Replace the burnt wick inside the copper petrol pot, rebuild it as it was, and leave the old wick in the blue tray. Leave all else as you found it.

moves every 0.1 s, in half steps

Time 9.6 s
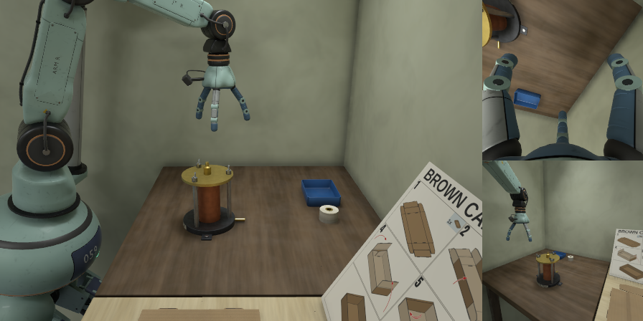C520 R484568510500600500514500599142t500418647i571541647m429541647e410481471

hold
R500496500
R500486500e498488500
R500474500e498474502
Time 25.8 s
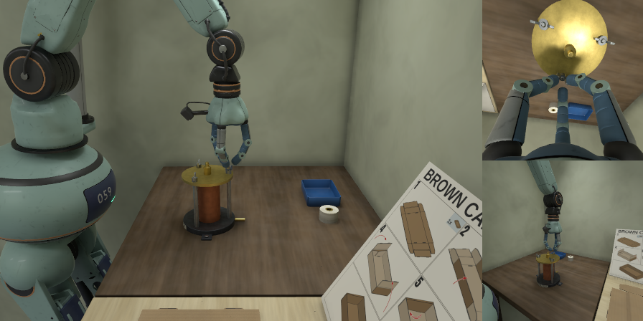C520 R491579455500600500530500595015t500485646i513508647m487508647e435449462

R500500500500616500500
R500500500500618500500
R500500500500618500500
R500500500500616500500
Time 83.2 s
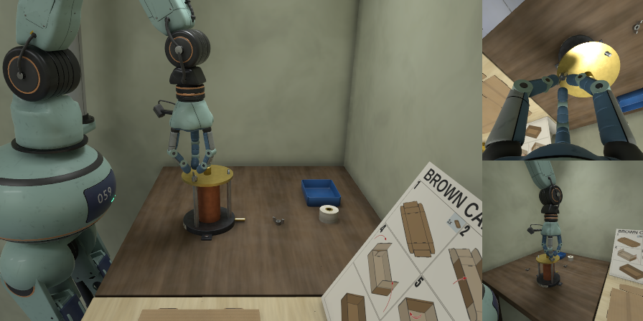C520 R472578445500600500591500541015t500484646i514508647m487508647e425444458

R500500500500614500500
R500500500500614500500
R500500500500610500500
R500500500500610500500
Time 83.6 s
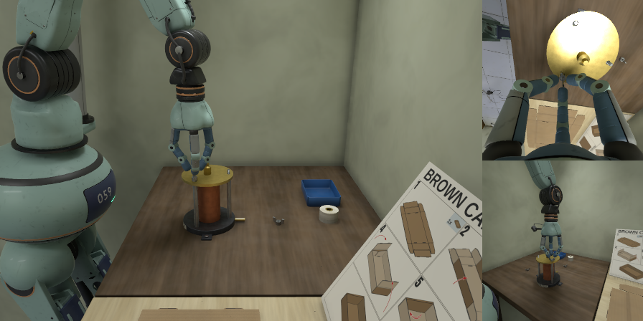C520 R472578445500600500591500459015t500484646i514508647m487508647e425444458

R500500500500614500500
R500500500500610500500
R500500500500610500500
R500500500500610500500
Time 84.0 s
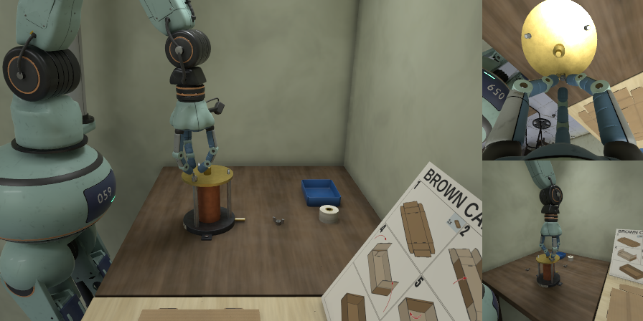C520 R472578445500600500529500404015t500484646i514508647m487508647e425444458

R500500500500604500500
R500500500500564500500
R500500500500522500500
R500500500500504500500
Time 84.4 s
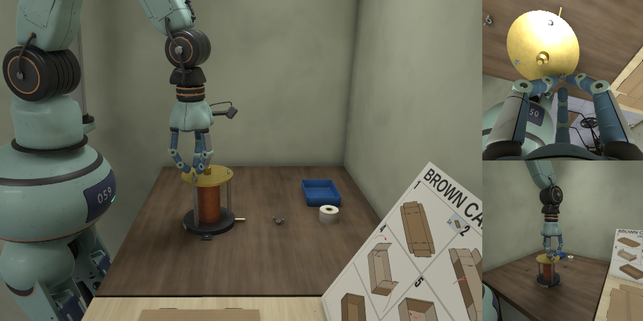C520 R472578445500600500479500402015t500484646i514508647m487508647e425444458

hold
R500502500
R500512500500502500500
R500522500
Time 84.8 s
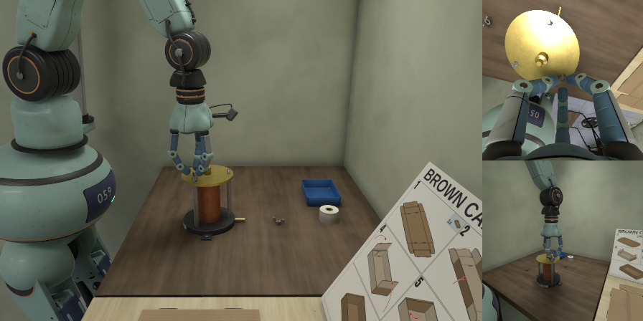C520 R472580445500600500478500402015t500484646i514508647m487508647e426444458

R500524500
R498522500500492500500
R498512500500452500500
R498504500500406500500
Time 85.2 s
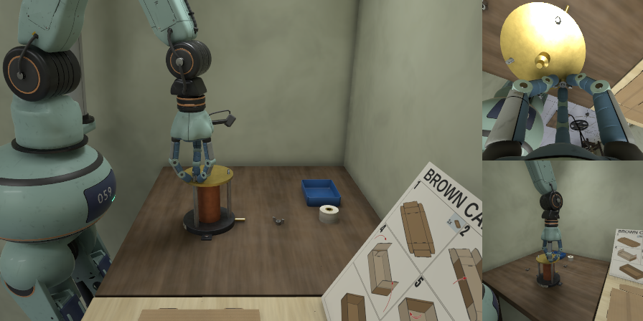C520 R472584445500600500493500400016t500484647i514508647m487508647e429446457

R500500500500384500500
R500500500500382500500t500501500
R498500500500382500500
R498500498500380500500
